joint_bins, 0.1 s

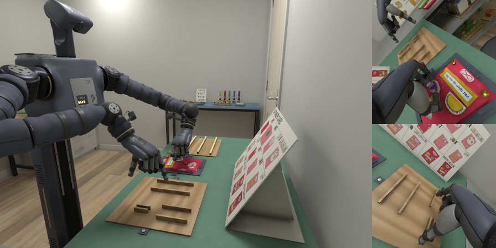R joints 62 54 -75 126 38 -78 68, 487 -175 92, 0 0 -100, 100 7 0, 72, tips 15 -12 123, 15 105 124, 6 44 74, -10 40 66, -21 39 60. L joints 55 40 -66 94 93 -68 -52, 488 100 32, -1 0 -100, 9 100 0, 18, tips 17 -24 107, 17 -69 108, 6 -45 63, -10 -43 56, -22 -41 51. Torso joints 676. Camera 798 -727 412, -31 92 -24, 95 31 -2

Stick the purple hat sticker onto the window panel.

128 128 128 128 128 128 128 191 128 128 128 128 128 128 128 128 128 128 128 128 128 128 128 127 126 127 127 126 129 129 7 128 128 128 128 128 128 128 128 128 128 128 128 128 128 128 128
